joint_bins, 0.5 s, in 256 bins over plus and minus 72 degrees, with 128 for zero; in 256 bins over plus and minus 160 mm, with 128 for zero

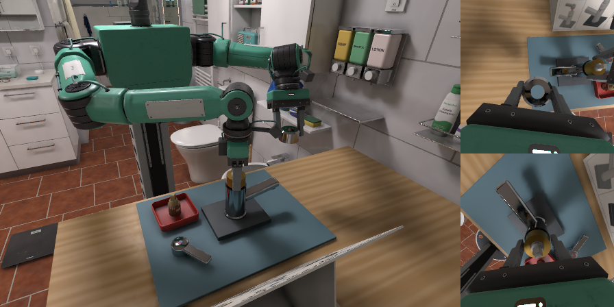R joints 83 2 -79 59 -102 95 -7, 699 48 142, 0 0 -100, 89 -46 0, 57. L joints 84 49 -75 102 -105 81 34, 670 243 217, 38 -13 -92, -31 -95 0, 56. Torso joints 686. Base. Camera 1172 -239 531, -76 43 -49, 49 87 1

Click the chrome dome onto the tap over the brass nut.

131 128 123 127 133 125 23 131 128 128 128 128 128 128 128 107 128 128 128 128
